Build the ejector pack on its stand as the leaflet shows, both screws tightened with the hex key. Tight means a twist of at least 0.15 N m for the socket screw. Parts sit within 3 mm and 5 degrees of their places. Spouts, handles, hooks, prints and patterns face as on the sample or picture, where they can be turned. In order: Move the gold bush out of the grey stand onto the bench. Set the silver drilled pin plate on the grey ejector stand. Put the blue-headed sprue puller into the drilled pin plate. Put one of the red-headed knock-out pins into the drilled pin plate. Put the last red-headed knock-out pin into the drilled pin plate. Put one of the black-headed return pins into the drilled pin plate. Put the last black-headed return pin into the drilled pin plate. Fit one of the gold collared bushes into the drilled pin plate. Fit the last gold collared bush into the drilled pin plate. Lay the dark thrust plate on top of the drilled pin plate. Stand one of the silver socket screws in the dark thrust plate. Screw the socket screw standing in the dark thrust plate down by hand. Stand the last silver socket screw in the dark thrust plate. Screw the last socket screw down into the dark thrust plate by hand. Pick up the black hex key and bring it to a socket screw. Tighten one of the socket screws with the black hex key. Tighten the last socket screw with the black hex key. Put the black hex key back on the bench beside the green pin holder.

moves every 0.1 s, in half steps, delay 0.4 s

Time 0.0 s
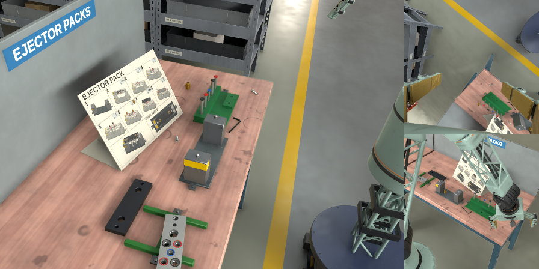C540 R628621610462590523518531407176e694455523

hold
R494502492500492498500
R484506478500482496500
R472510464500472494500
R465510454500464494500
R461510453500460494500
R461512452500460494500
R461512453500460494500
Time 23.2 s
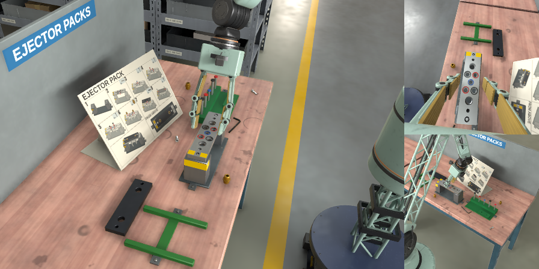C540 R516675470486591460405500532070e594501498

R501498570504538498500
R501500568504538498500
R501502568504538498500
R503504568504538498500
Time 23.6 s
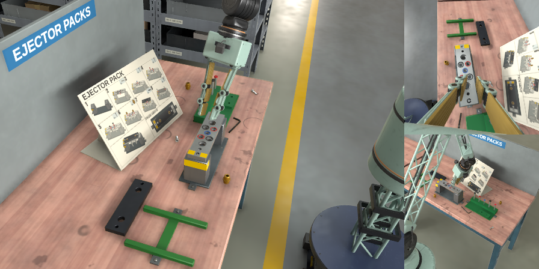C540 R516672481478591465415500553030e599496503

R503504570504538496500
R501504570504540496500
R501506568504540496500
R501506568504538498500
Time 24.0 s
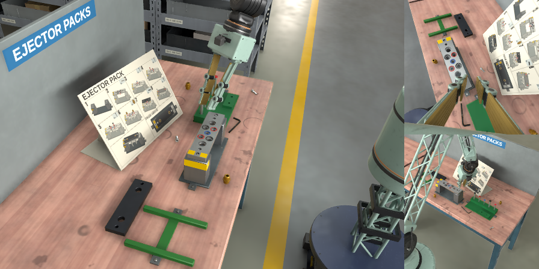C540 R516671497470592474435501576030e603494508

R501508570504538498500
R503508568504538496500
R503510566504540496500
R503510566504538496500
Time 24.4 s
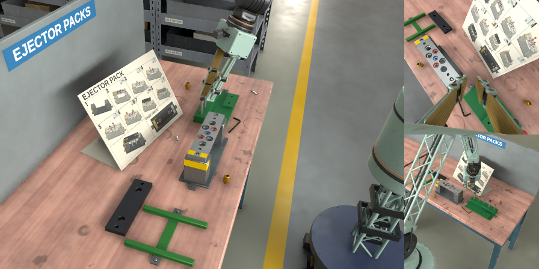C540 R516672512466593483459501591030e604493512

R503512562502536498500
R501510556502532498500
R501512552502530498500
R503514548502528498500
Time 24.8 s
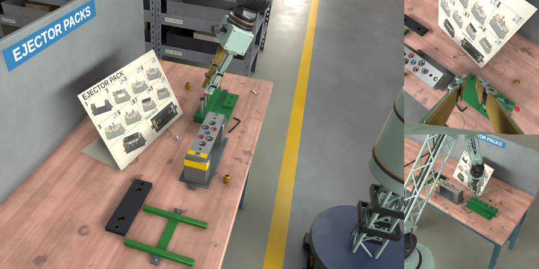C540 R516674526465594493485501599030e605493515

R505516544502526498500
R503518540502524498500
R502520536502524498500
R502520530502520498500
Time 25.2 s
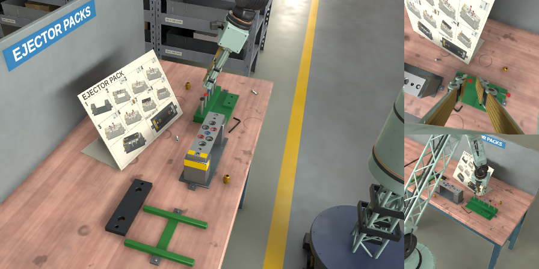C540 R516675537466594501506501600030e604495519

hold
R502502506502504500500
hold
hold
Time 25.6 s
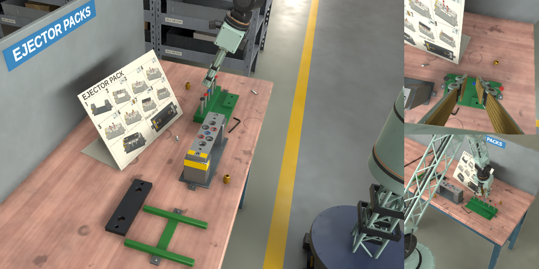C540 R517679546468595507525501597029e602498522

hold
R500516500
R502530500
R502540502
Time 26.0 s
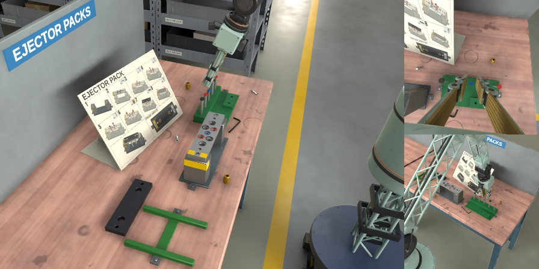C540 R517680548469595509530500595029e601499522

R502534502
R500520500
hold
hold
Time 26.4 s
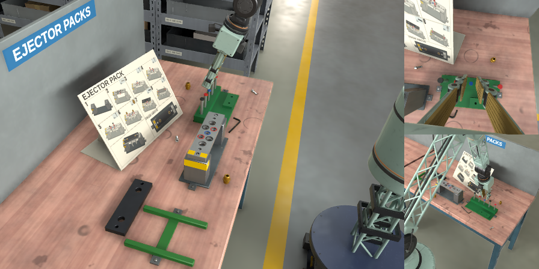C540 R517683548469595509530500595029e599501522

R502498500500500500471
R500500500
hold
hold
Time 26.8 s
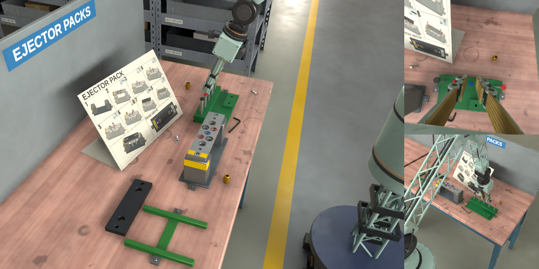C540 R517688548469595510530500595029e596504523

hold
hold
hold
hold
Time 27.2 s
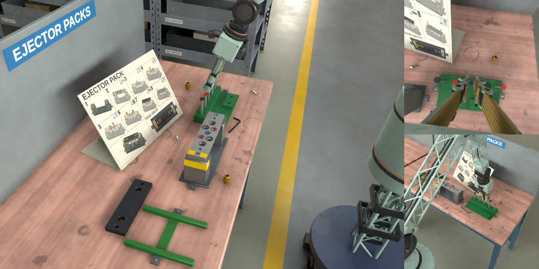C540 R517688548469595510530500595013e597504523

hold
hold
R500482500
R500460500
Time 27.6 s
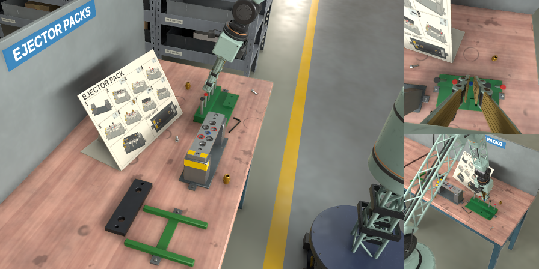C540 R517688548469595510530500595012e597504523

R502434496500498498500
R500420488500494498500
R498410466500490498500
R497408442500488500500
R497422418500486500500
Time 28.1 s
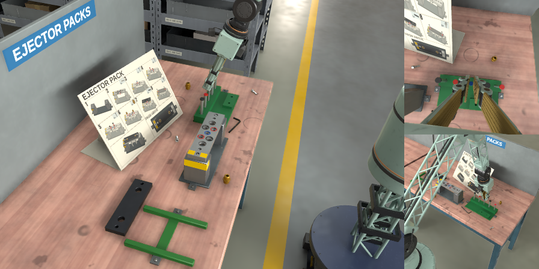C540 R517684548469595510530500595012e599501523

R497440404500484500500
R495456394498484498500
R495466388498484498500
R495474384498486500500
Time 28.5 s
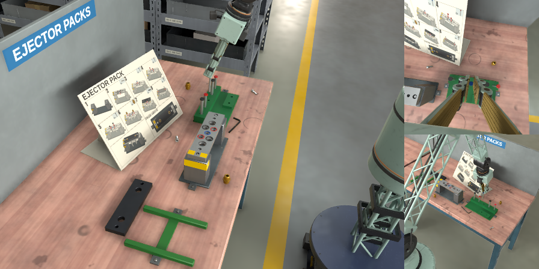C540 R517667542469595508525500597012e609490516

R496482382498486500500
R496490382498484500500
R496494382496484500500
R496500382496484500500
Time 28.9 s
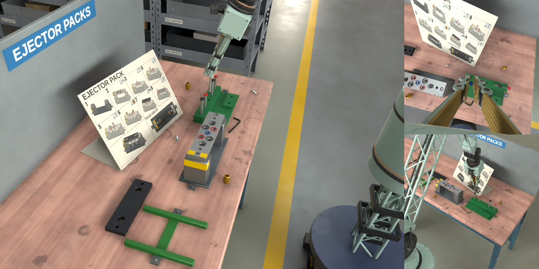C540 R516657524469595506516499599012e615483504

R494504382496484500500
R495512386496484498500
R497520394498486498500
R497524422498490500500
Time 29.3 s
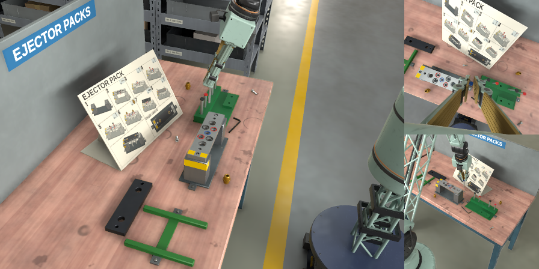C540 R516653500468595503505498600012e616481491

R497524448496492502500
R500516476
hold
hold
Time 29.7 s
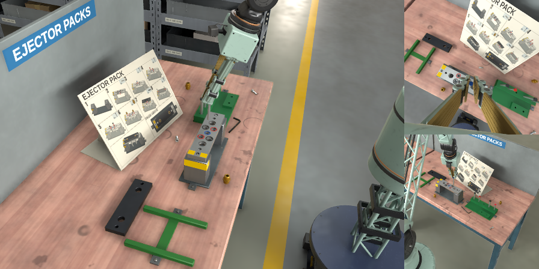C540 R515655475469595500494499600012e614482480

hold
hold
R500510502
R502518502
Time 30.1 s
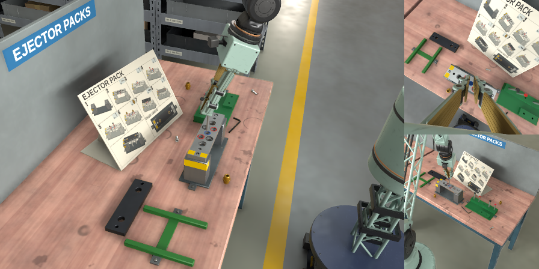C540 R514659468468595497491500600012e612484477

R500526500
R502526500
R500534500
R500544500
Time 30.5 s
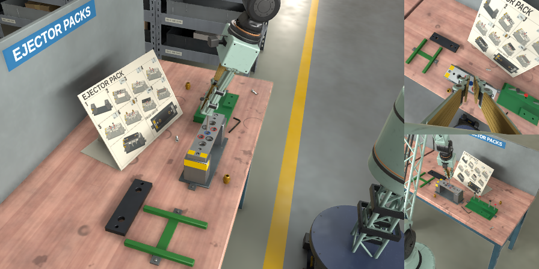C540 R515659468468595497491500600012e612484477

R500552500
R500552500
R500544500
R500532500
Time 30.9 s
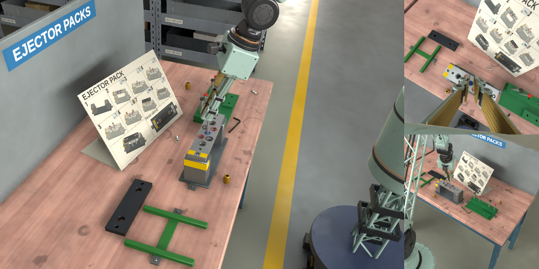C540 R515665468468595497491500600012e608487477

R500518500
hold
hold
hold
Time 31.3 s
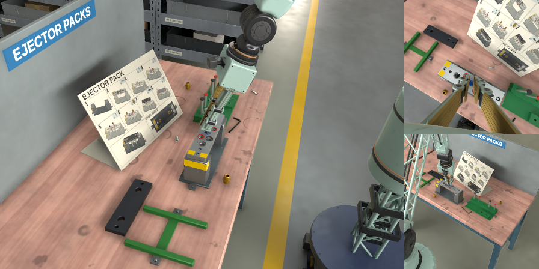C540 R515675468468595497491500600012e602493476

R500500500500500500515
hold
hold
hold
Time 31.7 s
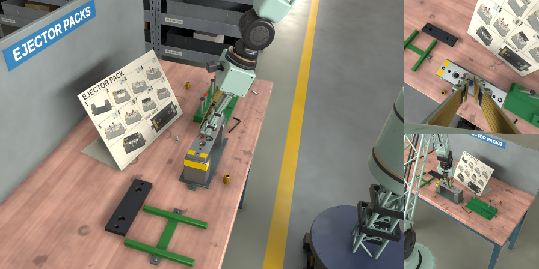C540 R515677468468595497491500600012e600495476

hold
hold
hold
hold
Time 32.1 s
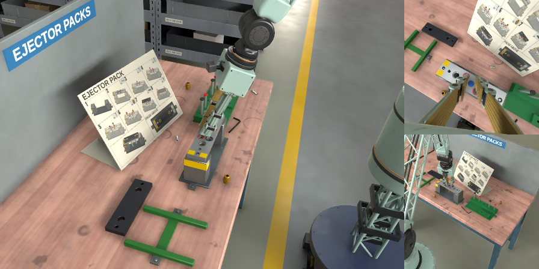C540 R515677468468595497491500600027e600495476

R500482500
R500468506500500500505
R500468536500506500500
R499486572500510500500
R497502598500514498500
R497506606500516498500
R497510608502516500500
